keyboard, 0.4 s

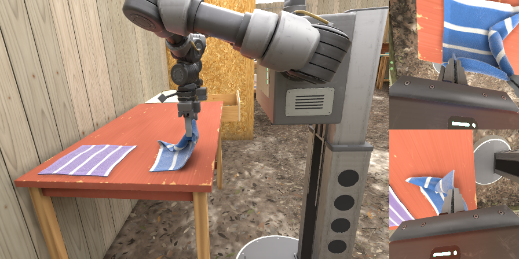R -17 260 945, 0 100 0, 99 0 -14, 3. L -36 278 803, 0 100 0, 13 0 99, 4. Base. Camera 1207, -2 32 95, 100 6 0

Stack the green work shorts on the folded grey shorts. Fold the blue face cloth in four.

R> d1 r50 q1 x3 L> d1 r46 x3
